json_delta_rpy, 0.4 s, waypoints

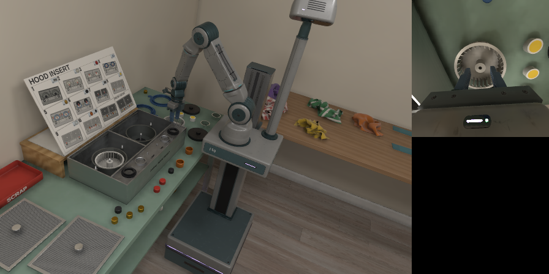R -15 -383 900, 0 0 -100, -100 9 0, 45. Base. Camera 1362 277 1834, -79 -26 -56, -41 90 16

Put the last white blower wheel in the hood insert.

{"arm": {"position": {"x": -0.1, "y": -0.6, "z": -37.3}, "rotation": {"roll": -0.1, "pitch": 0.0, "yaw": 0.0}}, "base": {"forward": 0.2, "left": 0.0, "turn_left": 0.0}}
